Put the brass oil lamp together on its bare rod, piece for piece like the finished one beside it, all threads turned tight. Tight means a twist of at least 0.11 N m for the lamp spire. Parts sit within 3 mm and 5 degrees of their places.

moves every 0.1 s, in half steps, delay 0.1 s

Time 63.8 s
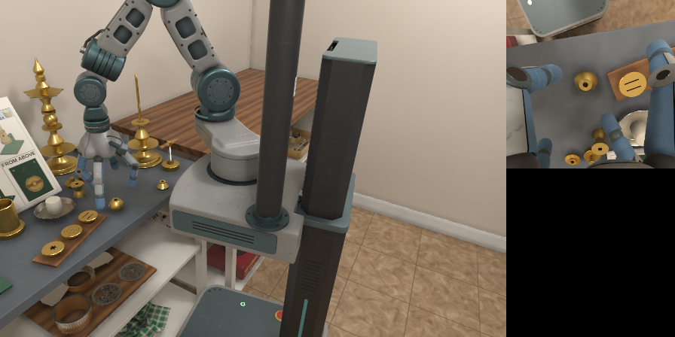C529 R410635455501600500401501486073t500440657i598500656m500532657r403500656e448511469

R497506501
hold
hold
R498522499t500505500i526500482m500495500r473500482
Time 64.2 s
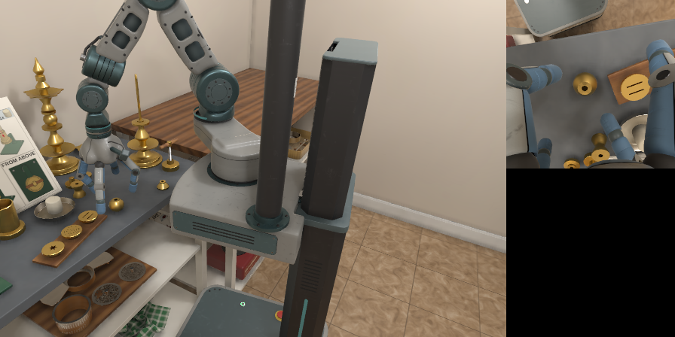C529 R410637455500600500401500486073t500440657i598500656m500532657r403500656e448512469

R497542501
R497548501t500505500r479500485
R500542500t500505500m500495500
R500532500t500505500m500495500
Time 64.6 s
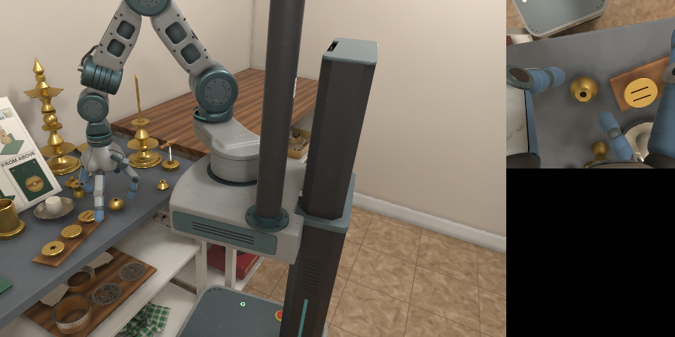C529 R409645456500600500401500486063t500445657i622500640m500528657r378500639e440516466

R500522500t500505500m500495500
R500512500t500505500m500495500
R500506500t500505500m500495500
Rt500505500m500495500
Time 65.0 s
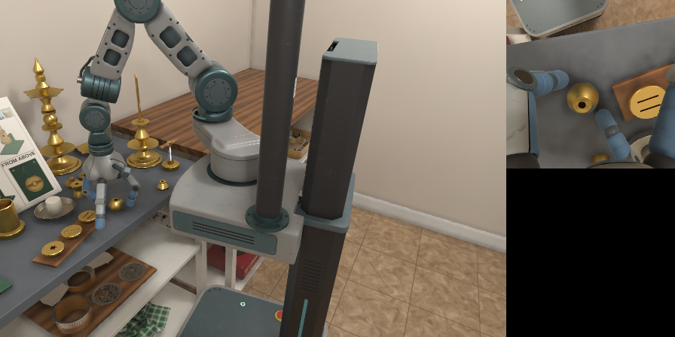C529 R409649456500600500401500486051t500451657i623500638m500522657r376500638e438518465

Rt500505500m500495500
Rt500505500m500495500
Rt500505500m500495500
Rt500499500m500495500
